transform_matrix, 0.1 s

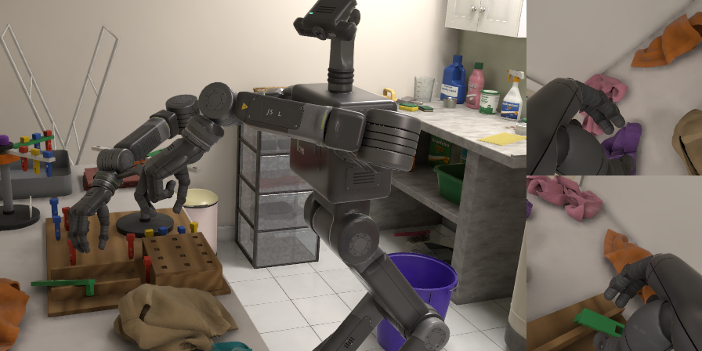R 614 14 928, 0 32 -95, 77 60 20, 36, tips 15 21 124, 24 73 125, 6 72 125, -10 40 66, -21 39 60. L 497 312 1124, 0 0 -100, -100 0 0, 30, tips 15 -24 124, 23 -69 125, 6 -69 125, -10 -41 66, -21 -39 59. Base. Camera 684 1395 1542, -32 -90 -30, -95 32 4
right matrix: -0.634 0.773 0.002 0.614 0.734 0.601 0.317 0.014 0.244 0.203 -0.948 0.928; gripper: 0.036; thumb: 0.015 0.021 0.124; index: 0.024 0.073 0.125; middle: 0.006 0.072 0.125; ring: -0.010 0.040 0.066; little: -0.021 0.039 0.060
left matrix: 0.002 -1.000 -0.002 0.497 -1.000 -0.002 -0.001 0.312 0.001 0.002 -1.000 1.124; gripper: 0.030; thumb: 0.015 -0.024 0.124; index: 0.023 -0.069 0.125; middle: 0.006 -0.069 0.125; ring: -0.010 -0.041 0.066; little: -0.021 -0.039 0.059
base: 0.000 0.000 0.000

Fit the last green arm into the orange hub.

right matrix: -0.718 0.696 0.012 0.632 0.656 0.671 0.345 0.020 0.232 0.255 -0.939 0.906
left matrix: 0.001 -1.000 -0.003 0.498 -1.000 -0.001 -0.001 0.312 0.001 0.003 -1.000 1.124; gripper: 0.031; thumb: 0.015 -0.023 0.125; ring: -0.010 -0.041 0.065
